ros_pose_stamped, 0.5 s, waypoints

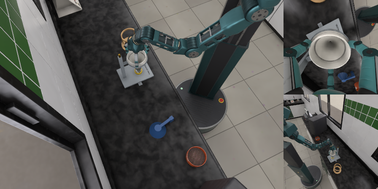R 227 -489 188, 1 -1 -100, 18 98 -1, 109, tips 0 -66 153, 53 30 153, -54 31 153. Base. Camera 871 -176 1227, -37 -18 -91, -35 94 -4
pose: {position: {x: 0.2273, y: -0.4893, z: 0.1877}, orientation: {x: 0.090, y: 0.996, z: -0.004, w: 0.003}}
gripper: {position: 0.1094}
thumb: {thumb_x: 0.0000, thumb_y: -0.0663, thumb_z: 0.1528}
index: {index_x: 0.0526, index_y: 0.0304, index_z: 0.1528}
middle: {middle_x: -0.0535, middle_y: 0.0309, middle_z: 0.1530}
base: {forward: 0.0000, left: 0.0000, turn_left: 0.000}

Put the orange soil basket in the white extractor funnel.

pose: {position: {x: 0.2272, y: -0.4891, z: 0.1879}, orientation: {x: 0.090, y: 0.996, z: -0.004, w: 0.004}}
gripper: {position: 0.1400}
thumb: {thumb_x: 0.0000, thumb_y: -0.0781, thumb_z: 0.1519}
index: {index_x: 0.0676, index_y: 0.0388, index_z: 0.1520}
middle: {middle_x: -0.0669, middle_y: 0.0387, middle_z: 0.1521}
base: {forward: -0.0001, left: 0.0000, turn_left: 0.000}
